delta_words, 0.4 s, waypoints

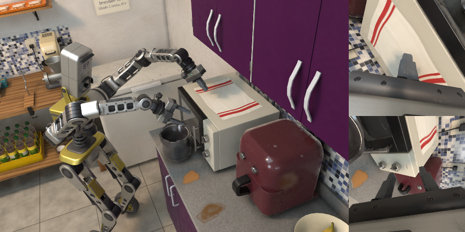R -38 844 1149, 80 58 13, 56 -81 15, 55. L 75 823 1354, 53 81 -24, -66 57 49, 0. Camera 1163, -6 59 81, 99 10 0

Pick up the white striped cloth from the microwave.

R right 35 down 8 near 9 tipaway 3 cw 5 tipright 5 L right 56 down 26 near 18 tipnear 7 ccw 16 tipright 4
